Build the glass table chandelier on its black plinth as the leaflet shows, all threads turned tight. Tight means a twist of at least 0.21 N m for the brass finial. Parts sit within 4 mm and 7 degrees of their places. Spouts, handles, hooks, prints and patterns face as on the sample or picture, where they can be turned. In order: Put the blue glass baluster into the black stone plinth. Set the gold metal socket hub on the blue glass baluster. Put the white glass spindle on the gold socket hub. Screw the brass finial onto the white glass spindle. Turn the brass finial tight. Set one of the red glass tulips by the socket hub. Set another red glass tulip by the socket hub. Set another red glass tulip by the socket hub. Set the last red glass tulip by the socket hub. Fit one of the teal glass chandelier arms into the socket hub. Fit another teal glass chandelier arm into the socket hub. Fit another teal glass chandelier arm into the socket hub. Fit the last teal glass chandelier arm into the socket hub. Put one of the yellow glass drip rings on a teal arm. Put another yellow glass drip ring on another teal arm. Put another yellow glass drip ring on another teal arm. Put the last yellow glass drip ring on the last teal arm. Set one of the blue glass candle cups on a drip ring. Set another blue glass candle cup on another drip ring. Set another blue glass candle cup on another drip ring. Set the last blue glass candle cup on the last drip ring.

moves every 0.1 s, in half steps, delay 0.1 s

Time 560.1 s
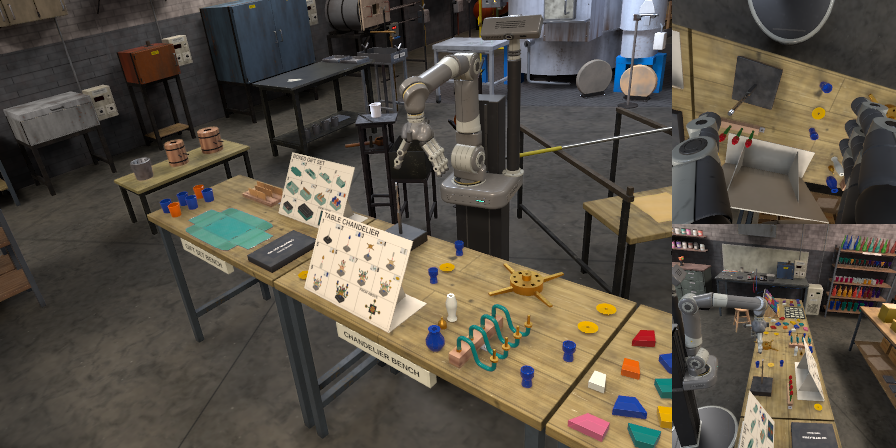C527 R547689716500600500583500444152t500408676i530590678m500590678r470590678e608622794

hold
R500496500
R500490500e500490500
R500480500e500478500
R500470500e500466500
R500462500e500460500
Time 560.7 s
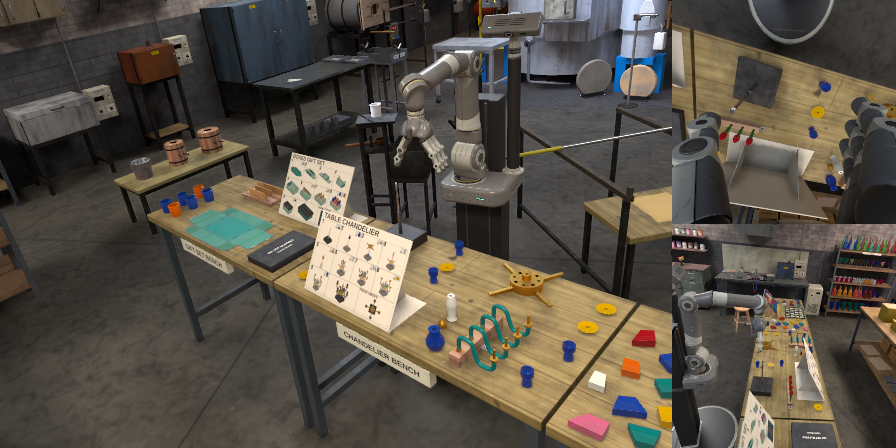C527 R547685716500600500583500444152t500408676i530590678m500590678r470590678e608617794

R500454500e500458500
R500448500e500460500
R500454500e500460500
R500458500e500460500
R500462500e500460500
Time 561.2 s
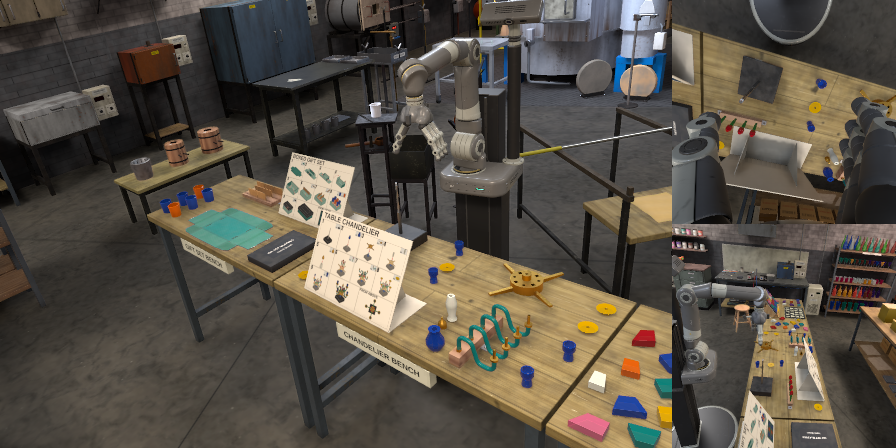C527 R547672716500600500583500444152t500408676i530590678m500590678r470590678e608606794

R500462500e500460500
R500458500e500460500
R500460500e500460500
R500460500e500460500
R500458500e500460500
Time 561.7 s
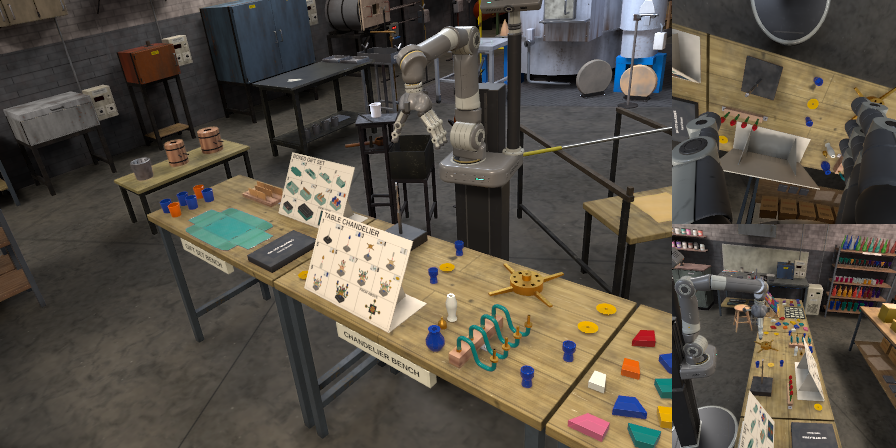C527 R547660716500600500583500444152t500408676i530590678m500590678r470590678e608595794

R500462500e500460500
R500462500e500460500
R500460500e500460500
R500460500e500460500
R500460502e500460500
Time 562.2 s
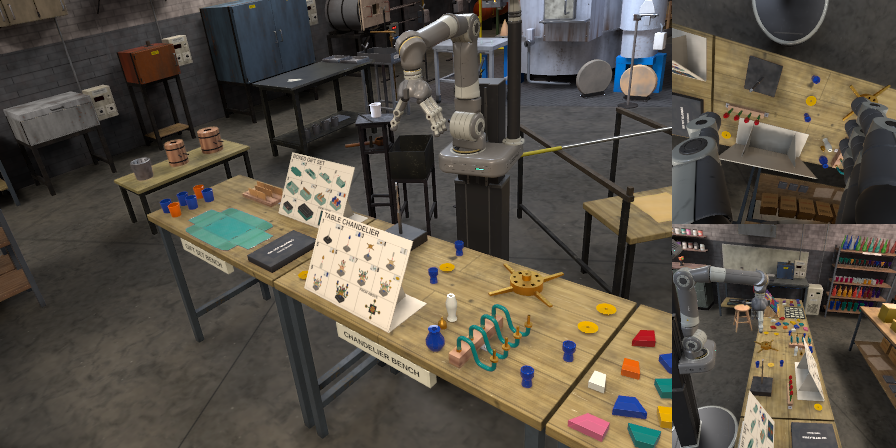C527 R547649716500600500583500444152t500408676i530590678m500590678r470590678e608583794

R500460500e500460500
R500462500e500460500
R500462500e500460500
R500462500e500460500
R500466500e500460500
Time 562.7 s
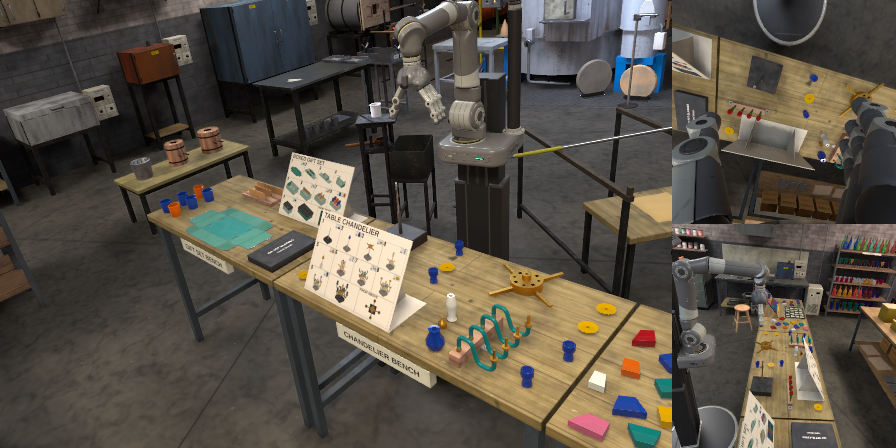C527 R547639716500600500583500444152t500408676i530590678m500590678r470590678e608574794

R500476500e500464500
R500486500e500478500
hold
hold
hold
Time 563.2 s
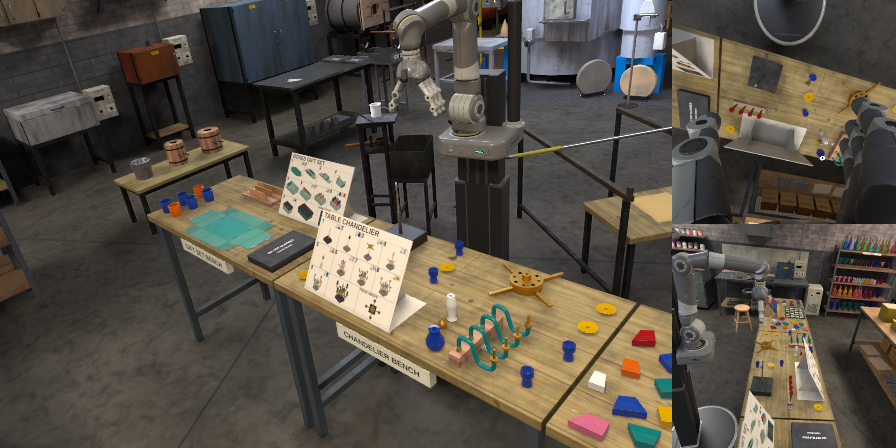C527 R547635716500600500583500444152t500408676i530590678m500590678r470590678e608567794

B500500504
B500500511
B500500521
B500500531
B500500540
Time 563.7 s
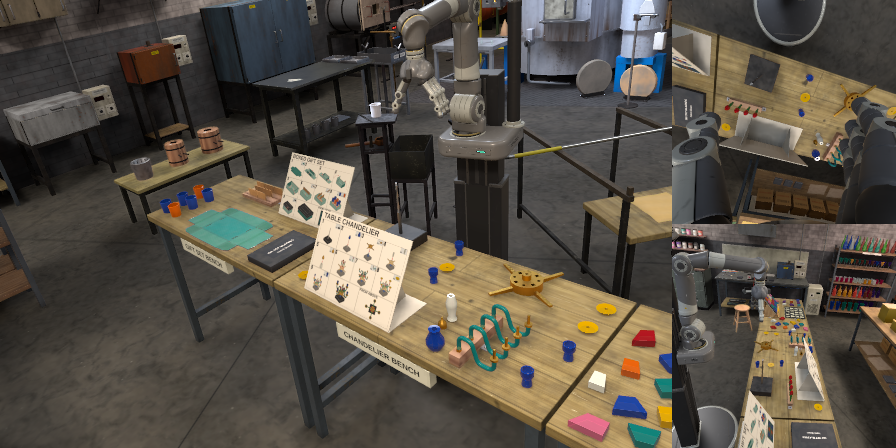C527 R552635713500600500585500448152t500408676i530590678m500590678r470590678e609567794

B500500547
R502500500 B500500555
B500500561
B500500566
B500500571
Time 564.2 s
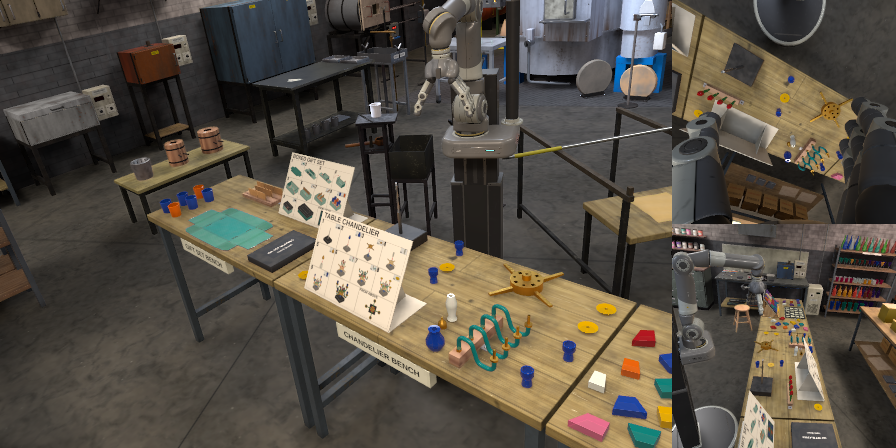C527 R573635702500600500594500467152t500408676i530590678m500590678r470590678e612567792

B500500575
B500500577
B500500579
B500500579
B500500577
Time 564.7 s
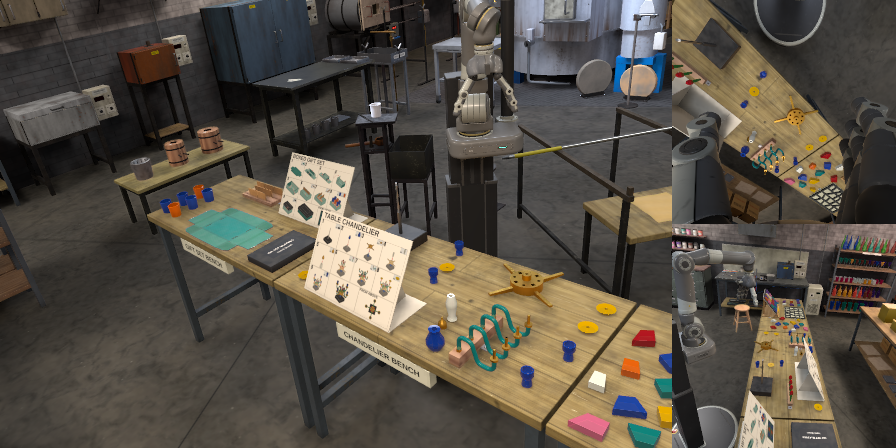C527 R610635693500600500600500499152t500408676i530590678m500590678r470590678e618567792

B500500575
B500500572
B500500567
B500500561
B500500555
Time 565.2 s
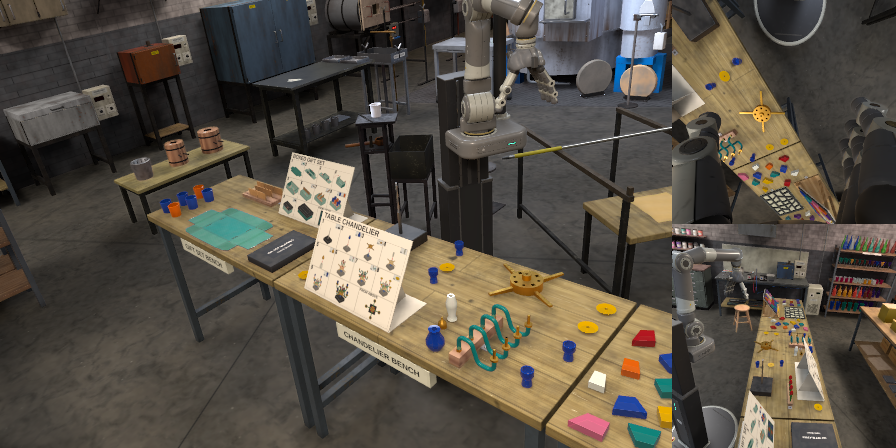C527 R641635695500600500597500526152t500408676i530590678m500590678r470590678e622567792

B500500548
B500500540
B500500532
B500500523
R498500498 B500500513
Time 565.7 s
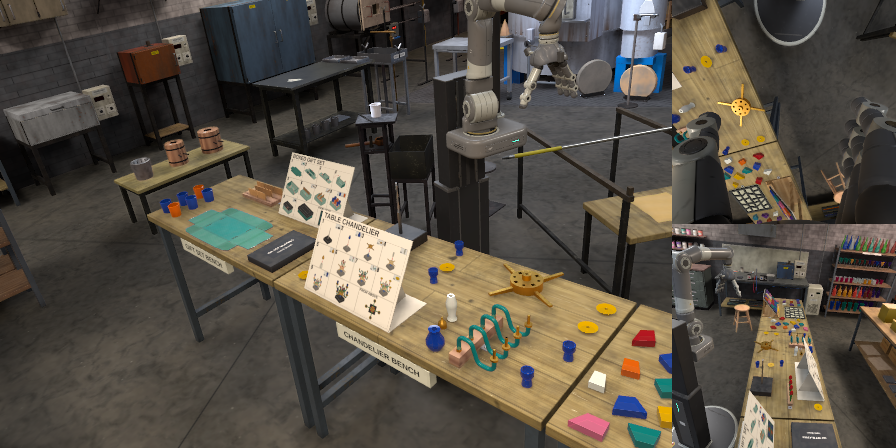C527 R657635700500600500592500539152t500408676i530590678m500590678r470590678e624567793

B501500504
B506500500
B514500499
B524500499
B532500500
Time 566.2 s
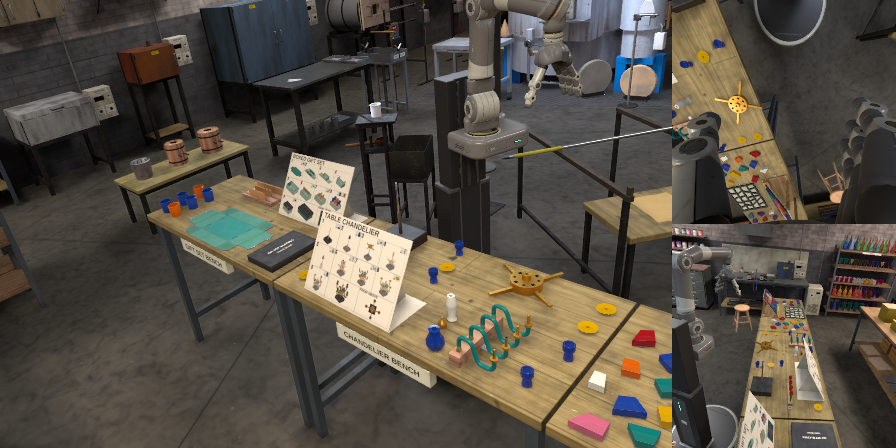C527 R660635695500600500592500540152t500408676i530590678m500590678r470590678e627567788

B540500500
R500500498 B547500500
B553500500
B558500501
B562500501
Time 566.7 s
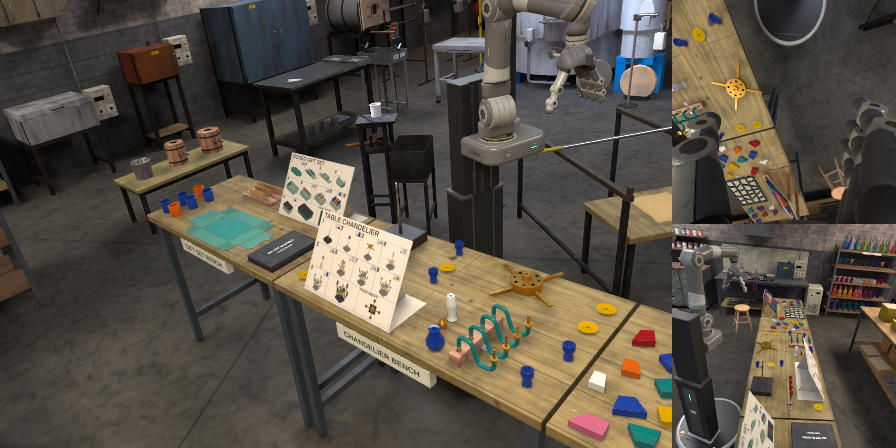C527 R669635673500600500592500540152t500408676i530590678m500590678r470590678e635567769

B566500500
B567500500
B568500500
B567500501
B565500501
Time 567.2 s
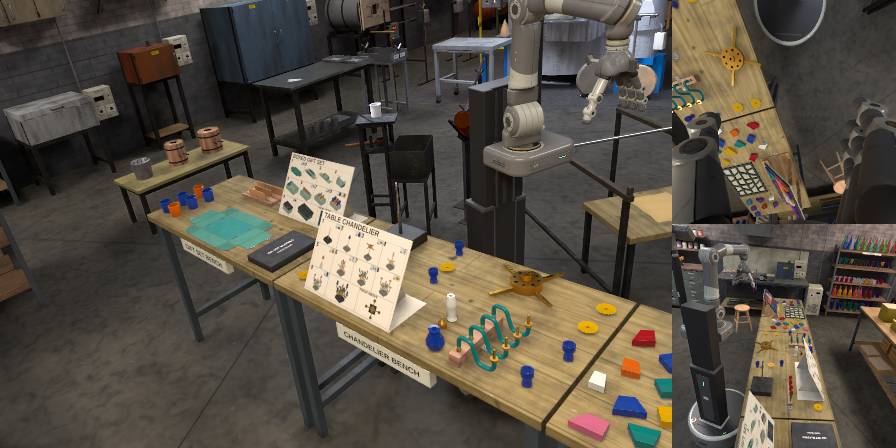C527 R686635636500600500591500540152t500408676i530590678m500590678r470590678e653567729

B562500500
B558500500
B552500500
B546500500
B539500500
